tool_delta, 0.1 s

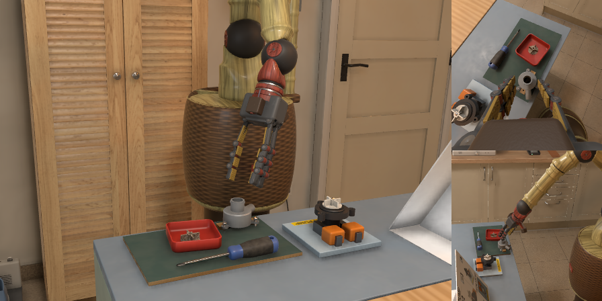R 48 324 1027, -27 88 -39, -81 1 59, 54. Base. Camera 445, 0 26 97, 100 -2 0

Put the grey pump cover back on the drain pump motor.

R501501516499501500500 B500500500
